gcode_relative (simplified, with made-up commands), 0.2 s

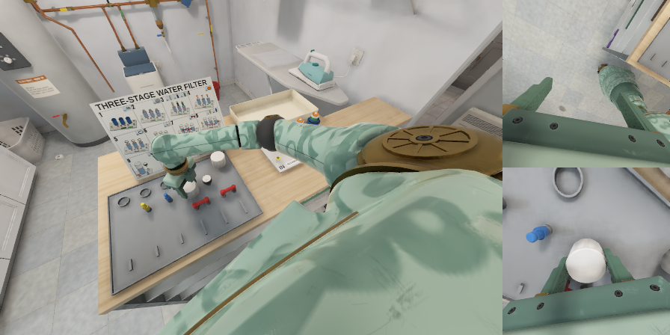R 490 -102 36, 1 2 -100, 52 -86 -1, 58. L 318 466 334, 0 0 -100, 0 -100 0, 110. Base. Head -43 52. Camera 99 -51 575, 44 -42 -79, -69 -73 0

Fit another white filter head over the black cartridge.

T1 G91 G1 X0.4 Y0.0 Z-0.5 A0.0 B0.0 C0.0 S47.9
